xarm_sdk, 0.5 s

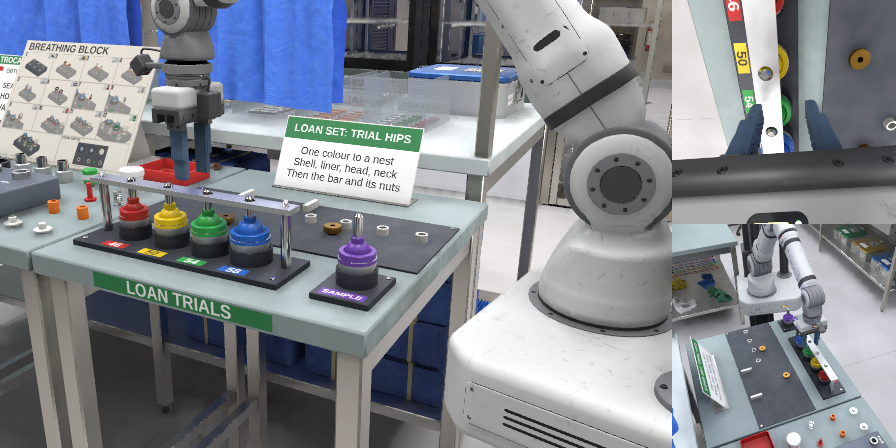R 623 130 126, 0 0 -100, 23 -97 0, 42. Camera -105 752 359, 57 -76 -32, -80 -60 2
arm.set_servo_cartesian([622.8, 129.9, 125.8, 179.9, -0.2, 13.3])
arm.set_gripper_position(321)

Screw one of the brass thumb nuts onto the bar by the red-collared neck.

arm.set_servo_cartesian([661.9, 41.8, 111.8, 179.6, 0.0, 31.7])
